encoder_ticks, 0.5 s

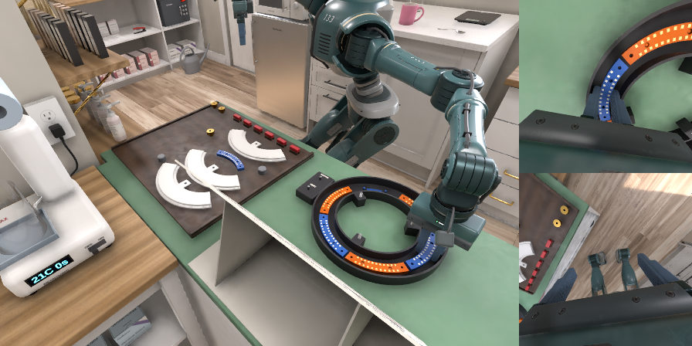R joints 119 18 -92 90 -62 97 -107, 415 -28 233, 0 0 -100, 0 -100 0, 110. L joints 97 119 -94 57 86 -89 -19, 46 786 21, -1 1 -100, 67 -74 -1, 20. Torso joints 303. Base. Camera 380 1133 559, 1 -76 -65, -100 4 -5
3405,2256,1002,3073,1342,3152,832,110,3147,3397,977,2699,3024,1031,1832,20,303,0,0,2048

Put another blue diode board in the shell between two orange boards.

3405,2256,1002,3073,1342,3152,832,110,3150,3397,970,2698,3025,1035,1831,10,303,0,0,2048
